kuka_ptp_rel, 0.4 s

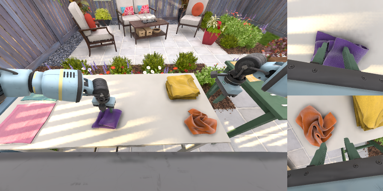R joints 108 66 -93 99 -88 81 -55, 485 -383 940, 1 9 -100, 100 -5 1, 46. L joints 114 36 -123 101 -98 66 64, 469 228 825, 0 14 -99, -5 -99 -14, 41. Torso joints 453. Base. Head 0 52. Camera 161 0 1362, 62 0 -78, 0 -100 0

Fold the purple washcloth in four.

L: PTP_REL {A1 -0.87, A2 -1.20, A3 0.19, A4 -0.71, A5 -0.35, A6 -0.26, A7 0.81}
L: GRIP(28.9)
